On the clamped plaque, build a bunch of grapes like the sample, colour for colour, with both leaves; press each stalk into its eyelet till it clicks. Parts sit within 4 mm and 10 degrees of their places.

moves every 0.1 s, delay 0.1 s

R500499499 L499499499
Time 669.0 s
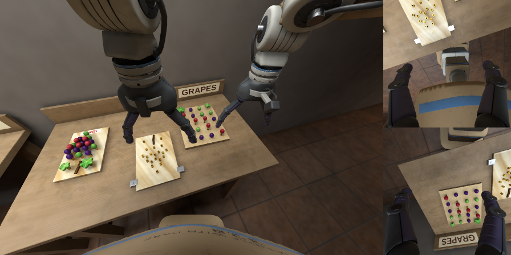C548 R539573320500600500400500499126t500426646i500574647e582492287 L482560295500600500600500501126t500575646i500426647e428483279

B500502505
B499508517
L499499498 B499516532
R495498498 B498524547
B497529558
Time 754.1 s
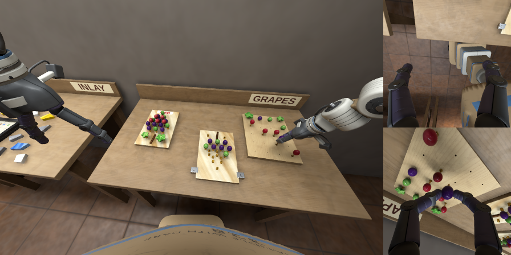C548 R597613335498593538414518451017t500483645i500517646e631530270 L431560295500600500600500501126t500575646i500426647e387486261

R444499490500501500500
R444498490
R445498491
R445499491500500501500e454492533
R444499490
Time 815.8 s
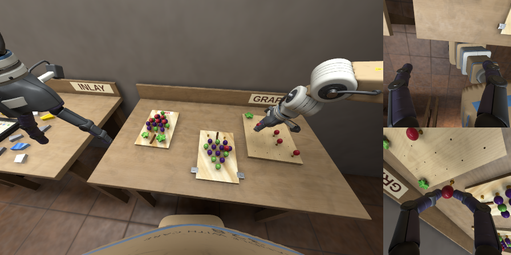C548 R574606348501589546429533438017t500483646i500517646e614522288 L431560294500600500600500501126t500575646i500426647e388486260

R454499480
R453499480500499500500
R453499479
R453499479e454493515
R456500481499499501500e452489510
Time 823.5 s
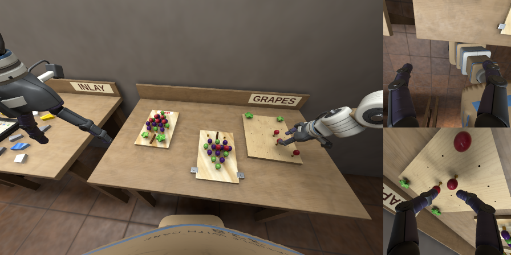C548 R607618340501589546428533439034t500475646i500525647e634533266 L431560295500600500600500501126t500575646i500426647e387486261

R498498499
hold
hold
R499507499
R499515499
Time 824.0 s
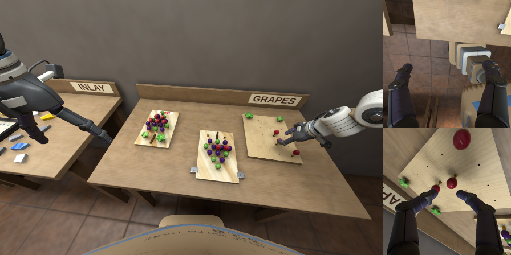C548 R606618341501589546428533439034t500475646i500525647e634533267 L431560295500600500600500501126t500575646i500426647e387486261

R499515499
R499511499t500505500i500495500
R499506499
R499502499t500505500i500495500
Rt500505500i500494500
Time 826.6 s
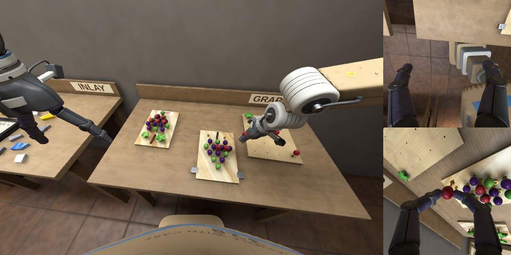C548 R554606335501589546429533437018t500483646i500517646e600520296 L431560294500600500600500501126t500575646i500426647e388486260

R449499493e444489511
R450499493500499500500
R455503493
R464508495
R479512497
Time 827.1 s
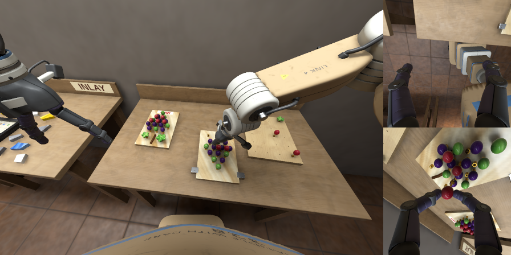C548 R527607332500589546430533436018t500483646i500517646e571517302 L431560294500600500600500501126t500575646i500426647e388486260

R492513497
R499508498
hold
hold
hold
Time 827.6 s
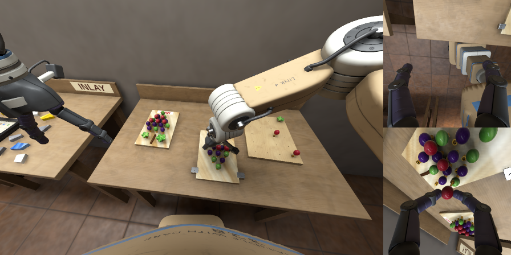C548 R520612331500589546430533436018t500483646i500517646e564521303 L432560294500600500600500501126t500575646i500426647e388486260

hold
hold
R503499499
R504499499
hold
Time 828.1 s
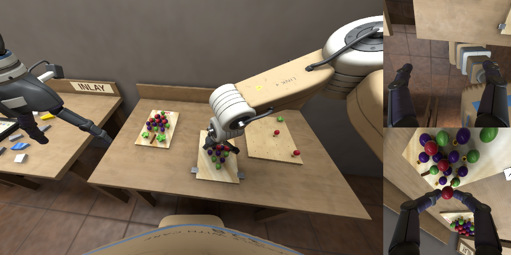C548 R521612331500589546430533436018t500483646i500517646e565521303 L431560294500600500600500501126t500575646i500426647e388486260

hold
R501507498
R501515499501500500500t500519491i500472487
R501517499t500523489i500467483
R501516499
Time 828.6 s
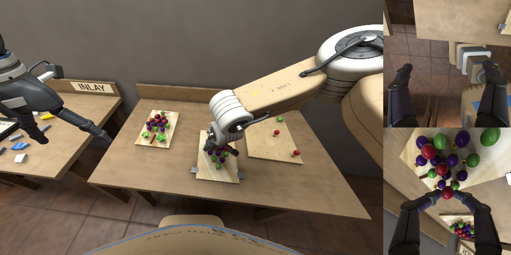C548 R521616331500589546430533436017t500483646i500517646e565524304 L431560294500600500600500501126t500575646i500426647e388486260

R501513498
R501510499
R501510499
R501509498e496504500
R502508497e497503500
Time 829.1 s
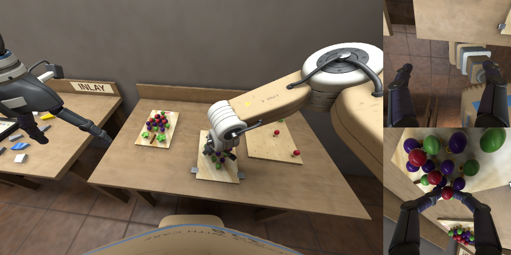C548 R521623331500588547430533437016t500483645i500516646e564529305 L431560294500600500600500501126t500575646i500426647e388486260

R502509497e498507501
Re500507501
R502506498
R502500498
R502495498
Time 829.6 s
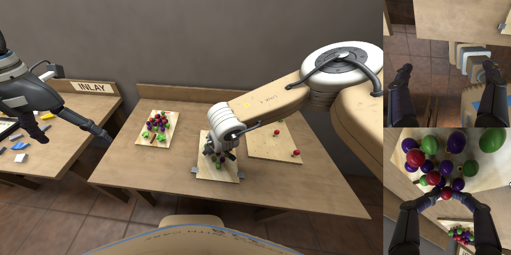C548 R521623332500588547430534437016t500482646i500515645e563529305 L432560295500600500600500501126t500575646i500426647e388486261

R502494498
hold
Ri500467482
hold
Rt500517493i500474488
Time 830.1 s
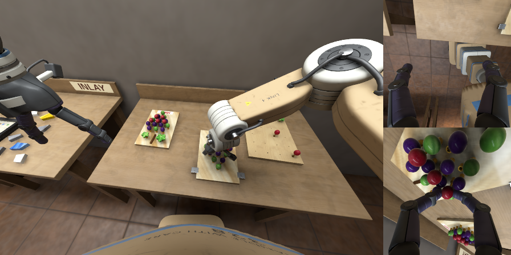C548 R521623331500589546430533437016t500484645i500517646e563528304 L432560294500600500600500501126t500575646i500426647e388486260

R501496498t500506498i500491497
Rt500499500i500501500
Rt500497500i500503500
R501497498t500495500i500504500
hold
hold
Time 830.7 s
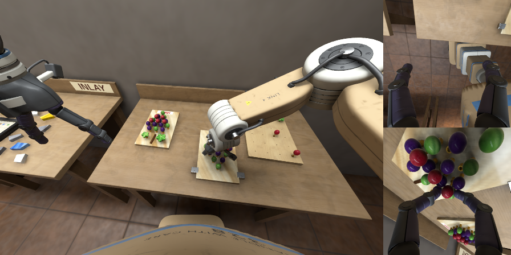C548 R521622331500588547430533437025t500479646i500521647e563528304 L431560294500600500600500501126t500575646i500426647e388486260

Ri500502500
Rt500499500
hold
R500499498
R500498498
R501495499
R503488500
R508482501
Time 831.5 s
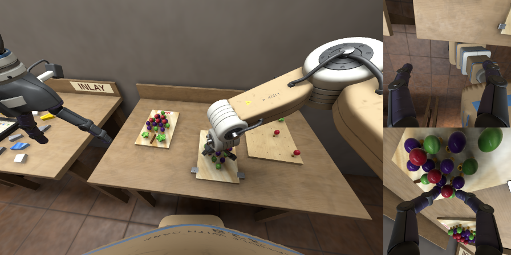C548 R521622331500588547430533437030t500477646i500523647e563527304 L431560294500600500600500501126t500575646i500426647e388486260

R523483504
R538487508
R547493511
R549497512500501500500t500499500i500501500
R551499512e549498489
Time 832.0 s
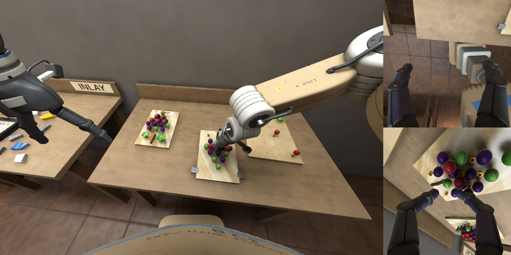C548 R535615335499588547430533437030t500477646i500523647e579522303 L432560294500600500600500501126t500575646i500426647e388486260

R551499512t500499500
R551498512500501500500
R551499512t500499500
R551499512
R550499512500501500500i500501500
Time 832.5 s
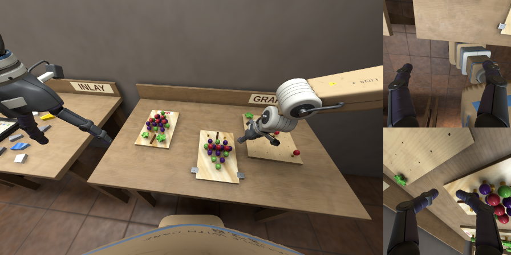C548 R562615342500589546429533438032t500475646i500524647e605523294 L431560294500600500600500501126t500575646i500426647e388486260

R550498513
R550498513e528511478
R550499512
R549499511500501500500
R546499511
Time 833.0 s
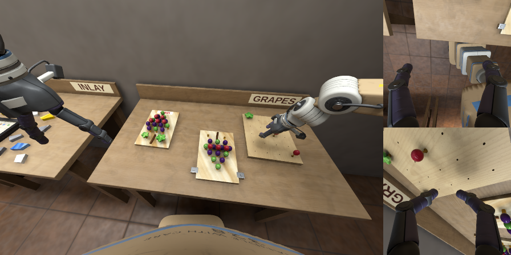C548 R589615349500589546428532438033t500475646i500525647e623528281 L431560294500600500600500501126t500575646i500426647e387486260

R540500510e510511490
R529503507
R520507504
R508504502
hold
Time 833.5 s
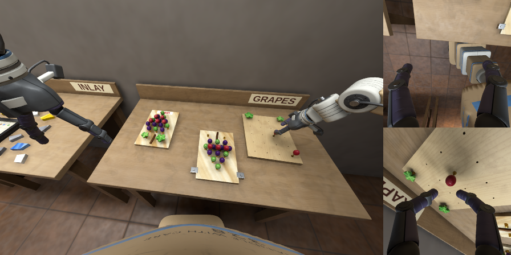C548 R608617354500589546428532439033t500475646i500525647e628532276 L431560295500600500600500501126t500575646i500426647e387486260

R499498499
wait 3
R498498499
R497498499
hold
hold
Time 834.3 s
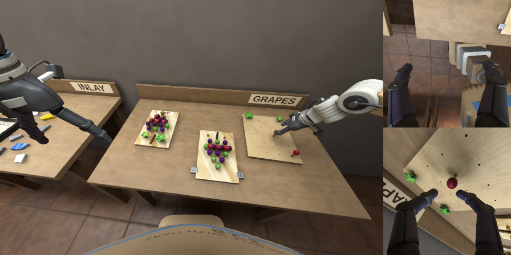C548 R608618355501589546428532439033t500475646i500525647e628533276 L431560295500600500600500501126t500575646i500426647e387486260

hold
R499507499
R499515499
R500516498
R499511498t500505500i500494500
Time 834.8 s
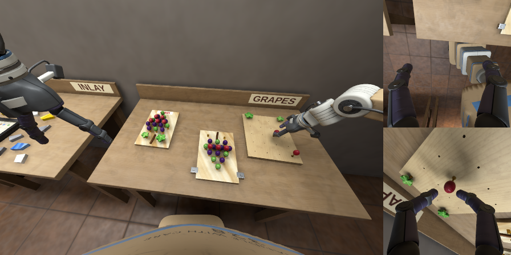C548 R608622355501589546428532439033t500475646i500525647e627534277 L431560295500600500600500501126t500575646i500426647e387486260

R499506499
R499502499t500505500i500494500
Rt500505500i500494500
Rt500505500i500494500
Rt500502499i500496498
R500498499t500507497i500489495
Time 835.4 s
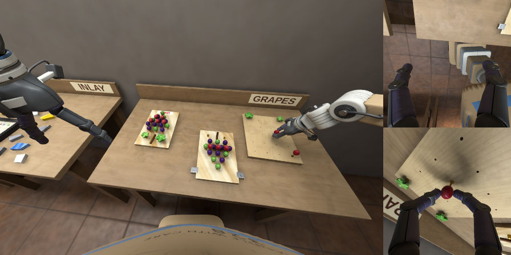C548 R608625354501589546428532439020t500481647i500518648e627536277 L431560294500600500600500501126t500575646i500426647e387486260

R500496499t500512495i500482492
R499493499t500513495i500481492
R499488499t500513495i500481492
R499481499
R498468498
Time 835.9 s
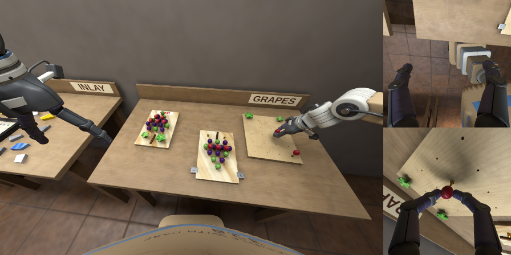C548 R608623354501589546428532439018t500482646i500516646e627535277 L431560294500600500600500501126t500575646i500426647e387486260

R493458497
R478464490
R461475483e493482505
R451486479499499499500e488486512
R449495477e485492517
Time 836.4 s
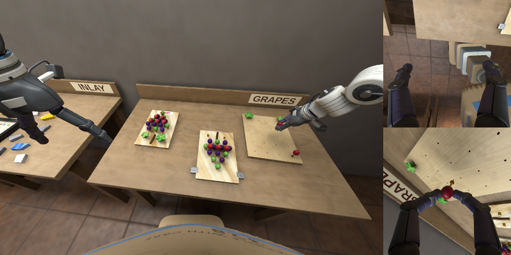C548 R599607351501589546428533439018t500482646i500516646e627527275 L431560295500600500600500501126t500575646i500426647e387486261

R447499476499499500500e482494520
R446499476e475490524
R447499476500499500500
R447498476
R448498476500499501500
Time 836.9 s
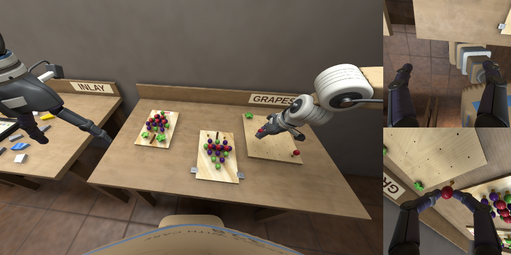C548 R575606340501589546429533438018t500482646i500516646e616522286 L431560295500600500600500501126t500575646i500426647e387486260

R448499476e451488526
R448499477499499500500e441480522
R450499477e439483517
R455503478e443490512
R464508483e450492506
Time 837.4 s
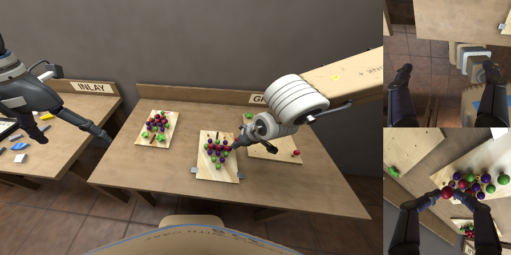C548 R544606326500589546430533436018t500482646i500516646e588515299 L431560294500600500600500501126t500575646i500426647e388486260

R477512489
R490513494
R498509497
hold
R501499499
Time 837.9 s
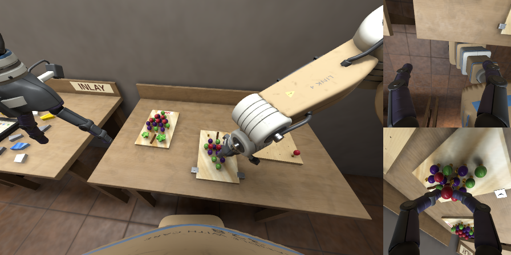C548 R533612322500589546430533436018t500482646i500516646e572515302 L432560295500600500600500501126t500575646i500426647e388486260

hold
hold
hold
R502499499
R503499499
hold
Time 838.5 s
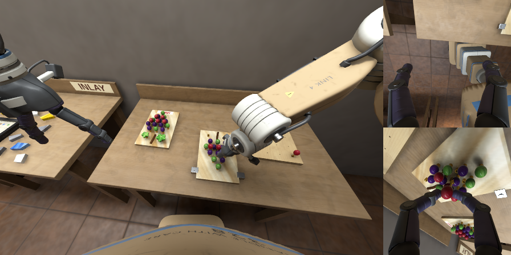C548 R533612322500589546430533436018t500482646i500516646e572515302 L431560295500600500600500501126t500575646i500426647e388486260

hold
R501499498
hold
R501503499t500519492i500474488
R500511499500500499500t500523489i500468484
R499516499i500467483
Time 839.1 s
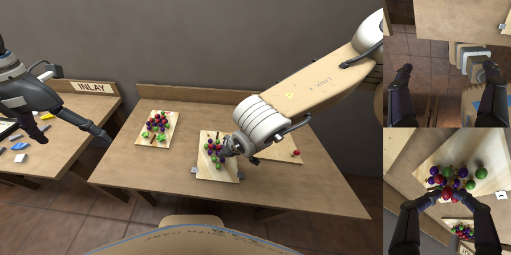C548 R534613322500589546430533436017t500483646i500516646e572516302 L431560295500600500600500501126t500575646i500426647e388486260

R500517499501500499500t500523489
R501515499
R501512499
R501510499
R501509498
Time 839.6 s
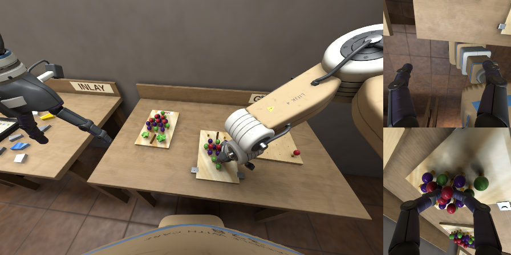C548 R534622322501589546431534436016t500483645i500516646e569523304 L431560294500600500600500501126t500575646i500426647e388486260

R501508498
R501509498
R501509498
hold
R502505499
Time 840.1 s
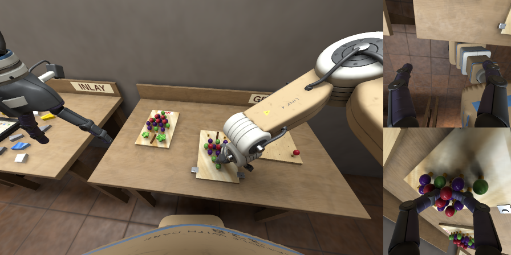C548 R534624322501588547431535437016t500481646i500514645e569526305 L432560295500600500600500501126t500575646i500426647e388486261

R502498499
R501495499
R501495499
Rt500523490i500467482
hold
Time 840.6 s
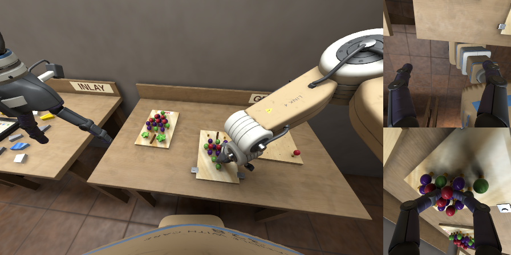C548 R533623321501589546431534436016t500483645i500516646e569525304 L431560295500600500600500501126t500575646i500426647e388486260

Ri500466481
Rt500513495i500480491
R500497498500500500500t500501499i500498499
Rt500498500i500502500
Rt500496500i500503500
Rt500495500i500505500
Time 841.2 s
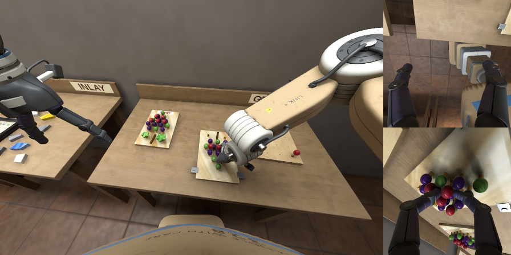C548 R533623321501589546431534436021t500481646i500518647e569525304 L431560294500600500600500501126t500575646i500426647e388486260

hold
Rt500498500
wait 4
R500497498
R502492499e500491498
R504485499e505485497
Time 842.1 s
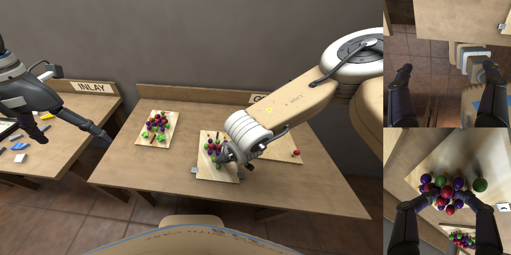C548 R533622321501589546431534436030t500476646i500523647e569524304 L431560294500600500600500501126t500575646i500426647e388486260

R514482499
R532484500
R546489500
R553495501500501501500
R556498500t500499500i500501500
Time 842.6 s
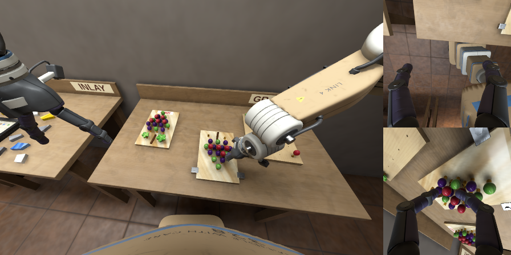C548 R542616322501589546431534436030t500476646i500523647e583518301 L432560295500600500600500501126t500575646i500426647e388486261

R556499500500501500500e573516471
R555499501500501500500
R556499501e567523453
R556499501500501500500t500499500i500501500
R557499500
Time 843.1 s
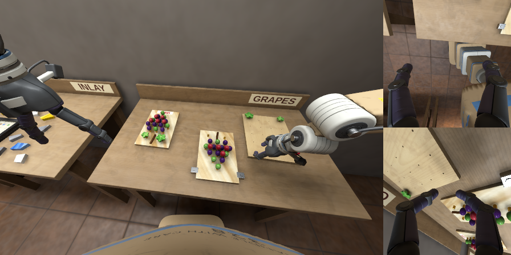C548 R574615323501589546429533437032t500476646i500524647e620525284 L431560294500600500600500501126t500575646i500426647e387486260

R556499501501501500500
R555499501
R553499501500501500500
R549499500
R540501500
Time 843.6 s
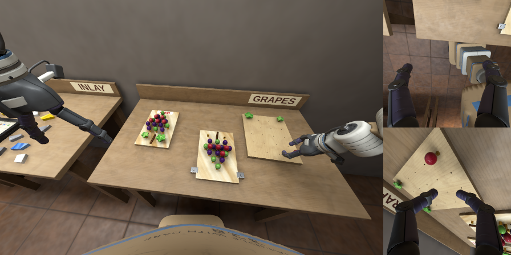C548 R604615324501589546428532438033t500475646i500525647e639535255 L431560295500600500600500501126t500575646i500426647e387486261

R528505500
R517506500
hold
hold
hold
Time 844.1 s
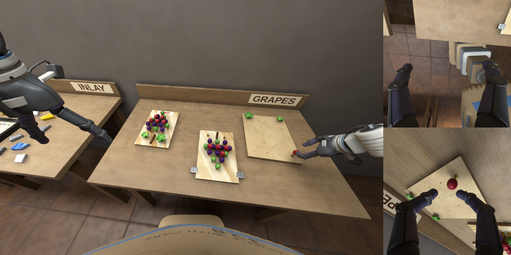C548 R618618325501589545428532438033t500475646i500525647e641538246 L431560295500600500600500501126t500575646i500426647e387486261

R499498499
R499503499
R499511499
R499515499
R499513499
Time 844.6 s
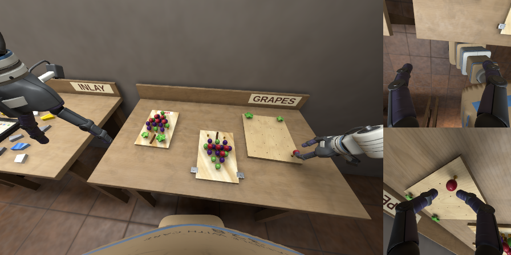C548 R618620325501589546428532438033t500475646i500525647e641539247 L431560295500600500600500501126t500575646i500426647e387486261

R499509499t500505500i500494500
R499504499
R499501499t500505500i500494500
Rt500505500i500494500
Rt500505500i500494500
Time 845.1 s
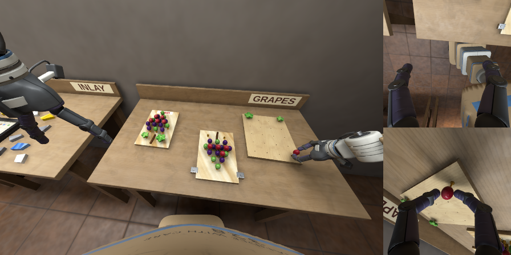C548 R618625325501589546428532439023t500480646i500519647e641539248 L431560295500600500600500501126t500575646i500426647e387486261

Rt500502499i500496498
R499497499t500506497i500489495
R499496499t500511495i500482492
R499492499t500514495i500481492
R499485499
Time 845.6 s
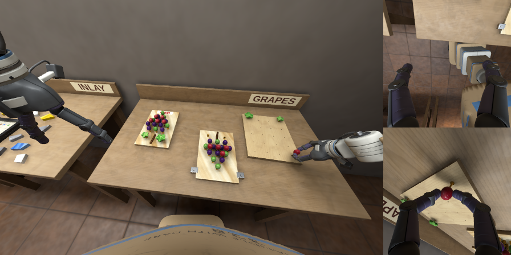C548 R618625325501589546428532439018t500482646i500516646e641539248 L431560295500600500600500501126t500575646i500426647e387486261

R498475499
R497463499
R487460499
R469468499
R453481498
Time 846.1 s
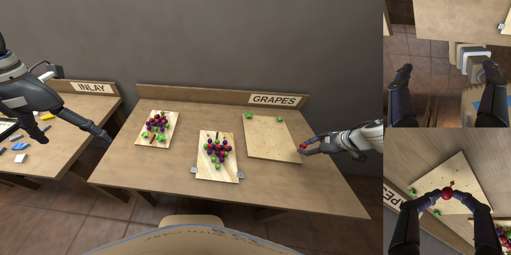C548 R616611325501589546428533439018t500482646i500516646e641537247 L431560295500600500600500501126t500575646i500426647e387486261

R446491498500499500500
R442497498e480480547
R442499498e472478553
R444498498
R443498497499499500500
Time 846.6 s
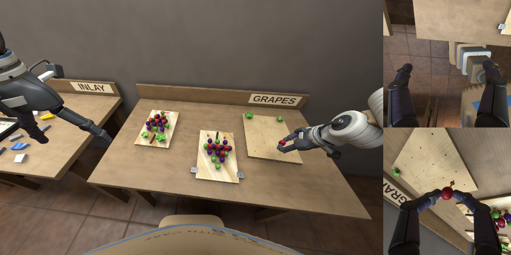C548 R588606324501589546429533438018t500482646i500516646e632528268 L431560295500600500600500501126t500575646i500426647e388486261

R443498497e448482551
R442498498500499501500e439477545
R442498498e435479537
R444499497e432481528
R443499497500499500500e432485521
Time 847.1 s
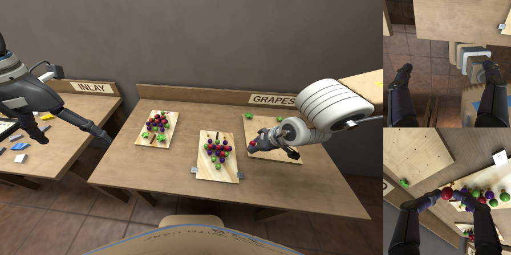C548 R558606323500589546430533437018t500482646i500516646e603517294 L431560295500600500600500501126t500575646i500426647e388486261

R443498498e436491514
R447500497e445499509
R454504497e450498503
R466510498e460499500
R482513499
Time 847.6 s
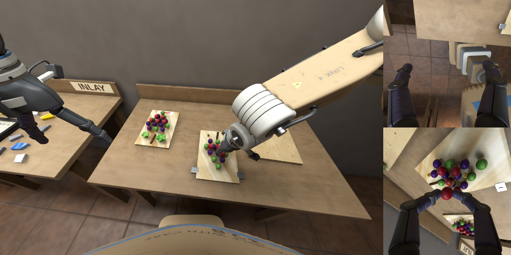C548 R530607322500589546430533437018t500482646i500516646e569512301 L431560294500600500600500501126t500575646i500426647e388486260

R495512498
hold
hold
R501498499
hold
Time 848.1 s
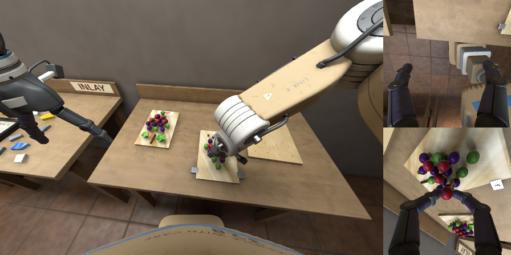C548 R525612322500589546430533437018t500482646i500516646e562515301 L432560294500600500600500501126t500575646i500426647e388486260

R501503499501500500500t500518492i500474488
R501511499502500499500t500522489i500468483
R501516499502500498500t500523489
R501517498i500467482
R501515498
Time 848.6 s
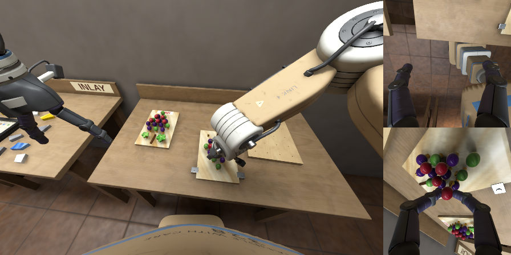C548 R524617323502588548431535437017t500483645i500516646e560518302 L431560295500600500600500501126t500575646i500426647e388486261

R502512499
R502510498
R501509498
R501509498
R502509498i500469484
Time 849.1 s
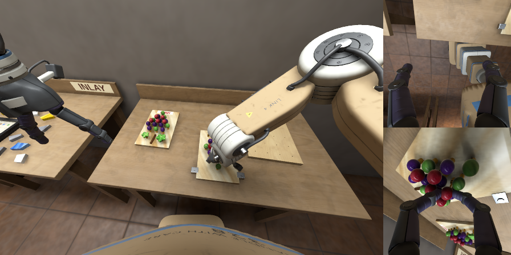C548 R524623322502588548431536437016t500482645i500515645e558524303 L432560295500600500600500501126t500575646i500426647e388486261

R503509498
R503509498
R503505498
R502498498
R502495499
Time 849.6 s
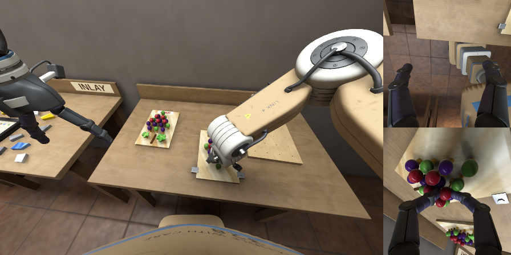C548 R525624323501587549430536438016t500481646i500514644e559525304 L432560295500600500600500501126t500575646i500426647e389486261

R502495498
Rt500522490i500468483
hold
hold
Rt500513495i500481492
